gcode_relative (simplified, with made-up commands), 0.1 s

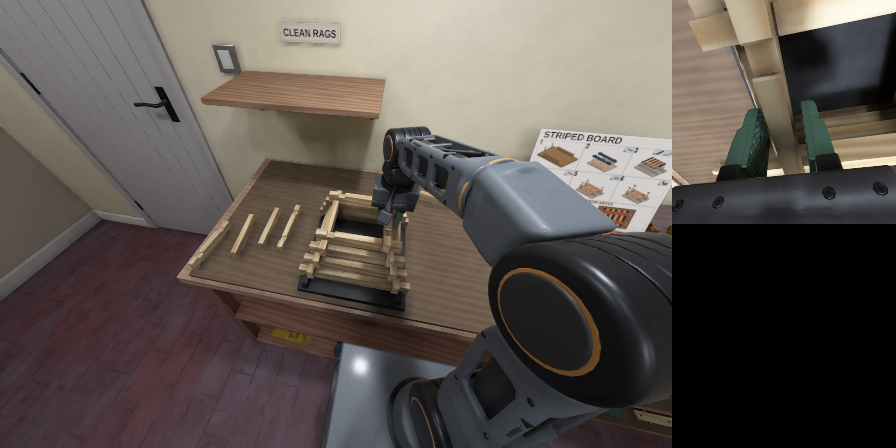R 425 129 994, 0 0 -100, 1 100 0, 31. Base. Camera 17 182 1398, 66 13 -74, 20 -98 0

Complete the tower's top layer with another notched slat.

G91 G1 X0.0 Y0.0 Z0.0 A0.0 B0.0 C0.0 S41.4
